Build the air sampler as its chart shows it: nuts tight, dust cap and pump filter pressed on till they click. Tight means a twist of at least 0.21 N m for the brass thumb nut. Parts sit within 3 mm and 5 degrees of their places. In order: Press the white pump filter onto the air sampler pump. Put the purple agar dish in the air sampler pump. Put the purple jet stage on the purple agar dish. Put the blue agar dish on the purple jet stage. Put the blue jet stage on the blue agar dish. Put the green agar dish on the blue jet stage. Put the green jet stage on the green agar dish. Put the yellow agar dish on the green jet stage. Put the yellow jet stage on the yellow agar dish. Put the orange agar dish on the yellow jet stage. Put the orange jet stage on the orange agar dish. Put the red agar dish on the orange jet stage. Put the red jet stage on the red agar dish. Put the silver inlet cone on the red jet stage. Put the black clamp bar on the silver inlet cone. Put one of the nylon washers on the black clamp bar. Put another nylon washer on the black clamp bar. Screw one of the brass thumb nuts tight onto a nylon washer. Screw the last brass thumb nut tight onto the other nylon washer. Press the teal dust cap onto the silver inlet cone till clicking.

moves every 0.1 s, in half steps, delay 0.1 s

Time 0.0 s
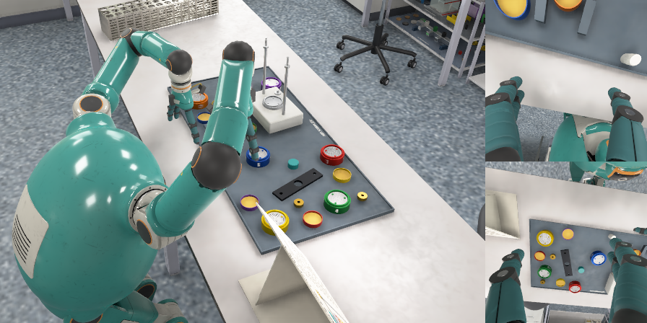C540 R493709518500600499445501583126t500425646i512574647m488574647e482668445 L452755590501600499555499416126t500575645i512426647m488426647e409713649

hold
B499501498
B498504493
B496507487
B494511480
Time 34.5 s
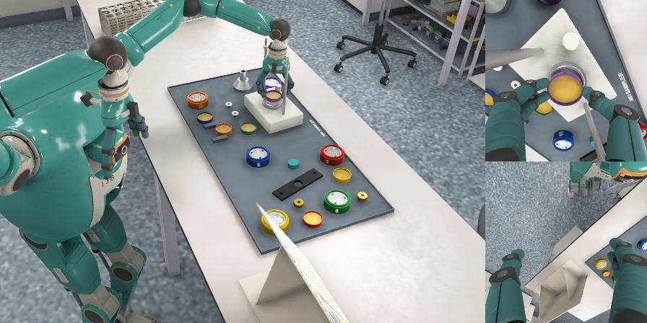C540 R431686478500600499532501595126t500425646i512574647m488574647e367646443 L526753634499600499597501474048t500533645i512467647m488467647e456680654

L500510500
L500506500
L500504500
L500504500
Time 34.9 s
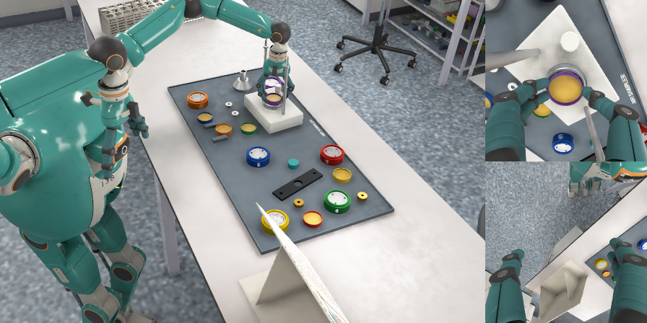C540 R431686478500600499532501595126t500425646i512574647m488574647e367646443 L527755634499600499597501474048t500533645i512467647m488467647e456680654

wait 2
Lt500495499i500504499m500505499
Lt500498500i500502500m500502500
L500498500t500501500i500499500m500499500
L500494500t500502500i500498500m500498500
L501484502500498500500t500503500i500496500m500496500
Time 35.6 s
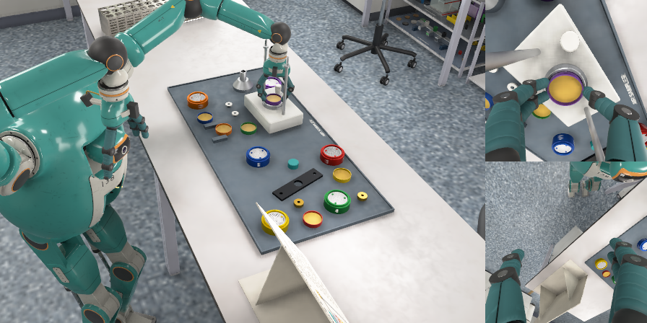C540 R431686478500600499532501595126t500425646i512574647m488574647e367646443 L527755634499600499597501474051t500534645i512466647m488467647e456680654

L504476502500496500500t500504500i500495500m500495500
L513474506500486500500t500512500i500488500m500488500
L524478508500478500500t500519500i500482500m500481500
L539482509500480500500t500517500
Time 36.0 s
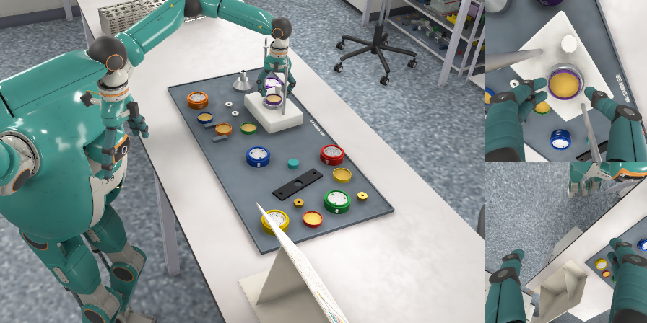C540 R431686478500600499532501595126t500425646i512574647m488574647e367646443 L529750635499600499598501481066t500542646i512458647m488459647e457680653

L549486507501486502500e537502453
L545490505500500500500
L534490502502516499500
L523494502502526499500i500499500
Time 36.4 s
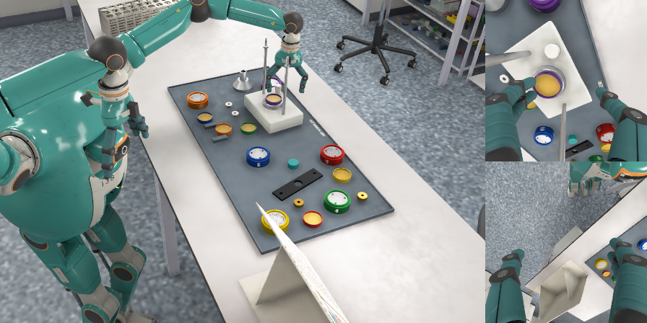C540 R432686478500600499532501595126t500425646i512574647m488574647e367646443 L538747637499600499599501486092t500555645i512446647m488446647e465681644

L515496502499532498500
L509498504499534498500
L509498506499534498500
L507498507500536500500
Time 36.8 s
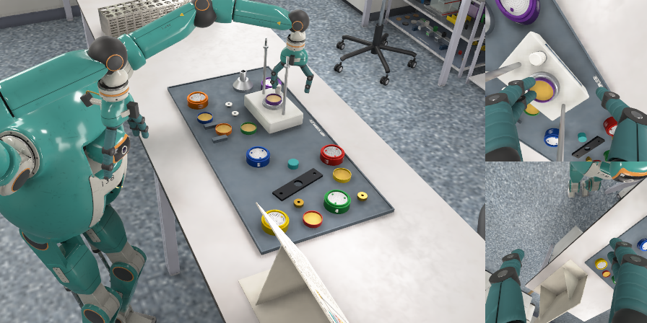C540 R431686478500600499532501595126t500425646i512574647m488574647e367646443 L541746637499600499593500463093t500556645i512446647m488445647e467683642

L503498508500536500500
L500498512499534498500
L499498517501532497500
L497500521502530499500
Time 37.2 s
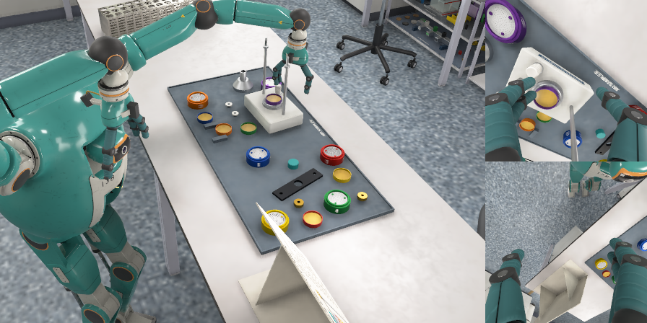C540 R431686478500600499532501595126t500425646i512574647m488574647e367646443 L542745640499600499580500440093t500556645i512446647m488445647e467684642

L493498526500528500500
L486494542500520500500
L481490559500510500500
L473490578500496500500
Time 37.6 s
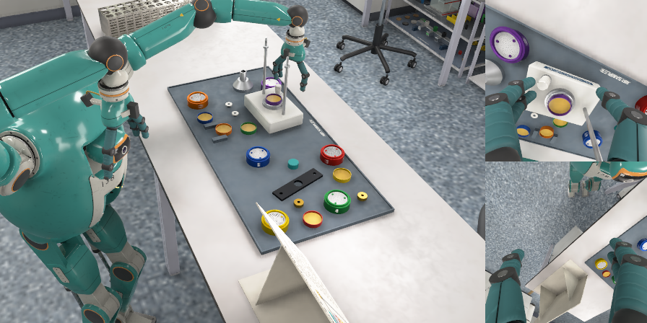C540 R432686478500600499532501595126t500425646i512574647m488574647e367646443 L539745647499600500568500426093t500556645i512446647m488445647e464684646

L466494589500482500500
L464514586500474500500
L465536576502474499500
L466552566502476499500
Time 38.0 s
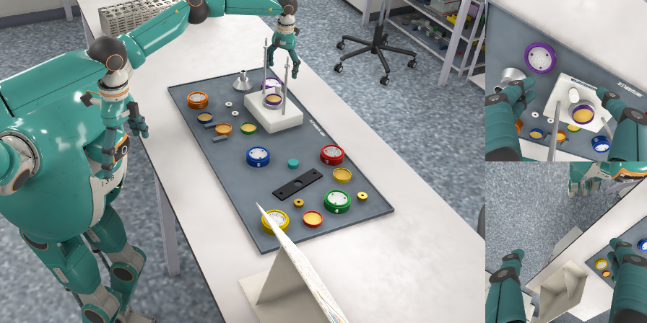C540 R431686478500600499532501595126t500425646i512574647m488574647e367646443 L532746666500600499577500436093t500556645i512446647m488445647e457685655

L468558558500476500500
L475550544500482500500
L483534529500488500500
L491518515
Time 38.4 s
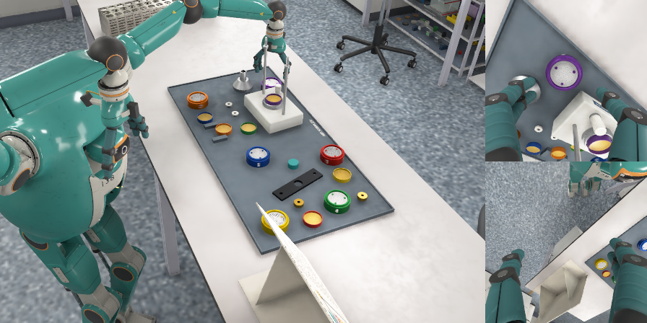C540 R431686479500600499532501595126t500425646i512574647m488574647e367646443 L526757677500600500586500448093t500556645i512446647m488445647e454688660

hold
hold
hold
hold
L506516499502498499500e512500493
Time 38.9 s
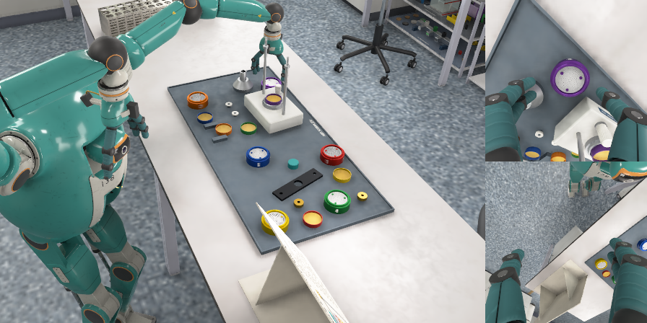C540 R431686478500600499532501595126t500425646i512574647m488574647e367646443 L525759678500600500586500450093t500556645i512446647m488445647e453689660

L512534497503498498500
L511542498
L504542500
L503534501
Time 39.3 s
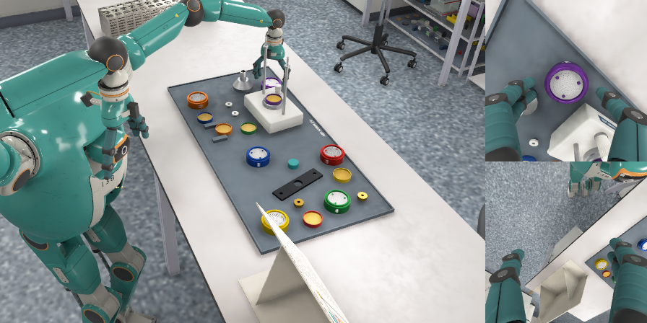C540 R432686478500600499532501595126t500425646i512574647m488574647e367646443 L527766678501600501587500450093t500556645i512446647m488445647e456691658

L500522500
L500510500
L500504500
hold
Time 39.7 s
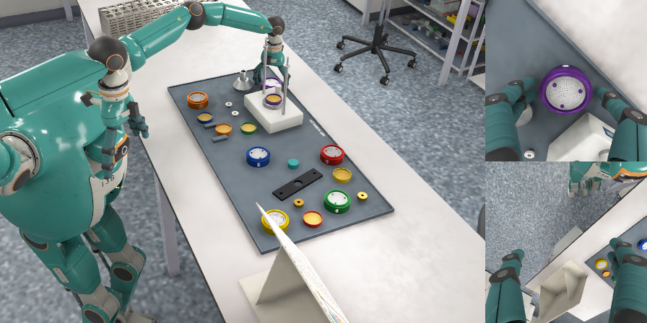C540 R431686478500600499532501595126t500425646i512574647m488574647e367646443 L527770678501600501587500450093t500556645i512446647m488445647e457693658

hold
Lt500495500i500504500m500504500
Lt500488500i500511500m500512500
Lt500488500i500511500
Li500512500m500512500
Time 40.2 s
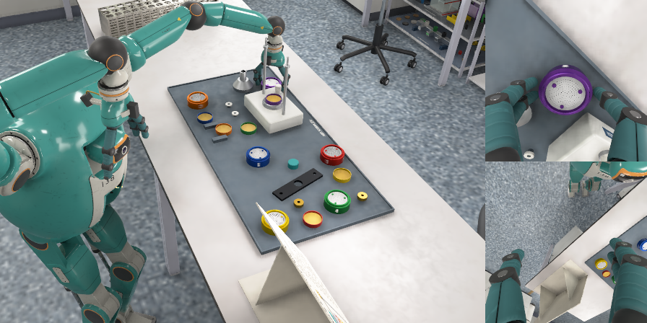C540 R431686478500600499532501595126t500425646i512574647m488574647e367646443 L527770678501600501587500450076t500546646i512454647m488454647e457693658

Lt500496500i500505500m500505500
Lt500508500i500500499m500501500
Lt500501501i500503500m500504500
L500498500t500493500i500508499m500508499
L502488499t500486499i500512499m500512499
L504474495501504502500
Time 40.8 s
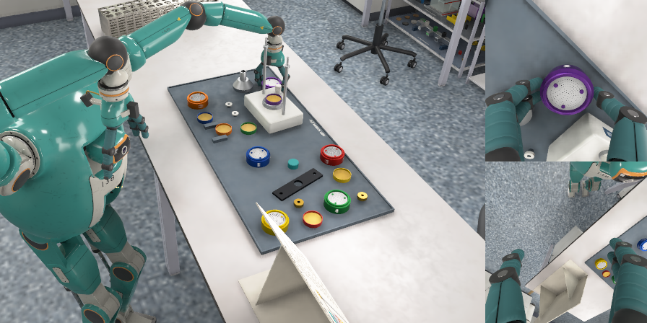C540 R431686478500600499532501595126t500425646i512574647m488574647e367646443 L527770678501600501587500450070t500546646i512459646m488460646e457692658

L509456487501512502500t500484498i500514498m500515498
L513440480500518500500i500515498
L515432474500520500500
L514436470500520500500
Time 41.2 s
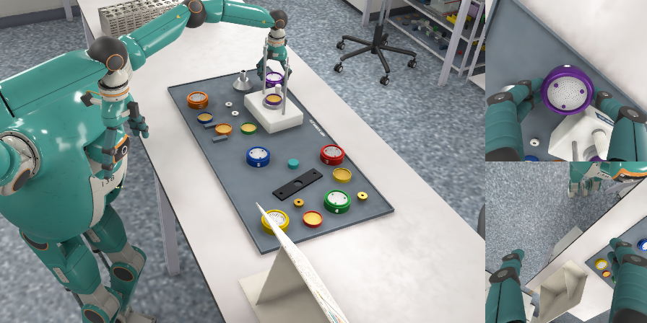C540 R431686478500600499532501595126t500425646i512574647m488574647e367646443 L530759675501600501582500442068t500546646i512460646m488461646e457688656

L514444465500518500500
L514454463500516500500
L513466461498514501500
L513476461498510501500
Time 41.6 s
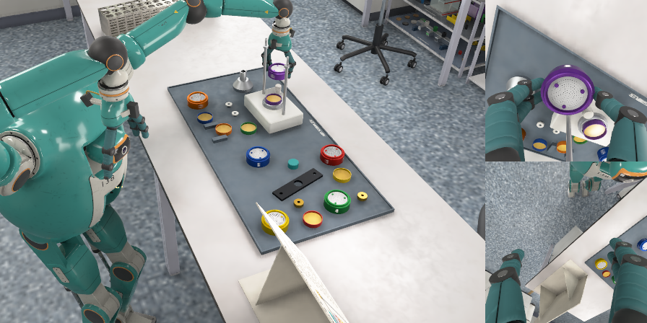C540 R431686478500600499532501595126t500425646i512574647m488574647e367646443 L533747667501600501573500432068t500546646i512460646m488461646e458685654

L517484452500508500500
L522490441500506500500
L524496433500500500500
L525500430500494500500e524492466
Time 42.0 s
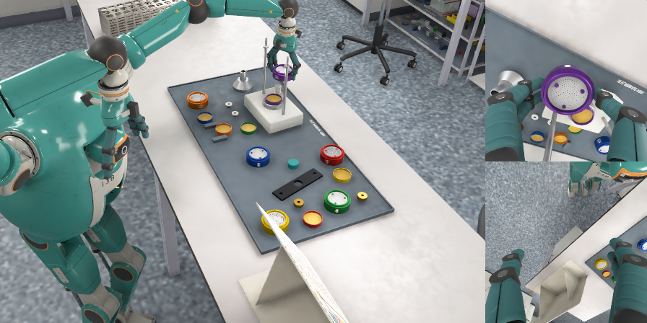C540 R431686479500600499532501595126t500425646i512574647m488574647e367646443 L537744656501600501570500428068t500546646i512460646m488461646e462684649

L519502443500490500500
L513502461500486500500
L509502469498480501500
L508502471498476501500
